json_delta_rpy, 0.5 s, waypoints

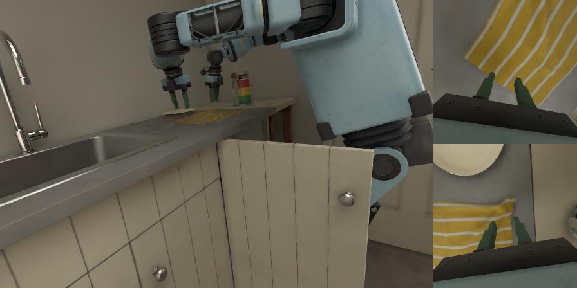R 609 -157 977, 17 -1 -99, 7 -100 3, 36. L 586 122 984, 5 -18 -98, -98 -21 -1, 43. Base. Camera -97 839 1064, 57 -78 -26, -82 -56 -12

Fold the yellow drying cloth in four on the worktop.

{"right": {"position": {"x": -24.9, "y": 6.6, "z": -0.2}, "rotation": {"roll": -0.3, "pitch": 1.3, "yaw": 23.1}, "grip": 0.36}, "left": {"position": {"x": -5.2, "y": -0.8, "z": -1.8}, "rotation": {"roll": 0.9, "pitch": 0.3, "yaw": -6.0}}, "base": {"forward": -0.1, "left": 0.0, "turn_left": 0.0}}
